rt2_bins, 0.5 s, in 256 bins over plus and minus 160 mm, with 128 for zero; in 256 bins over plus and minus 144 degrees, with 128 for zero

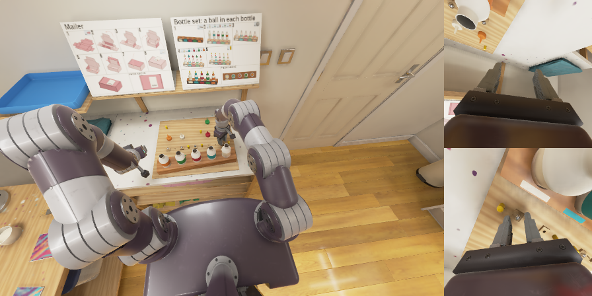R 549 -78 51, -1 0 -100, -68 73 1, 29. L 432 349 200, 66 28 -70, -39 92 0, 68. Base. Camera 12 -8 807, 54 -7 -84, -13 -99 0

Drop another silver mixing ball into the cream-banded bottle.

0 130 128 112 128 128 128 178 128 128 128 128 128 128 71 128 128 128
